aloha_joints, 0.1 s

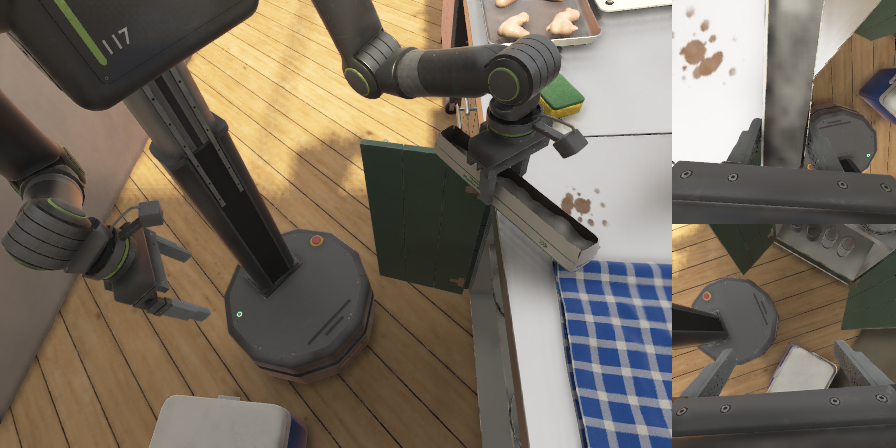R joints -28 3 141 25 -105 111, 232 -197 450, 14 32 -94, 95 -31 4, 110. L joints 16 8 99 11 -109 -11, 493 251 430, 9 -3 -100, -30 -95 1, 47. Torso joints 863. Camera 640 -169 959, -49 31 -82, 71 69 -16
[0.281, 0.147, 1.730, 0.192, -1.903, -0.198, 0.43, -0.492, 0.055, 2.469, 0.429, -1.839, 1.941, 1.00, 0.863]

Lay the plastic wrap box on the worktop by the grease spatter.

[0.358, 0.257, 1.611, 0.286, -1.867, -0.121, 0.34, -0.493, 0.055, 2.470, 0.429, -1.839, 1.941, 1.00, 0.863]
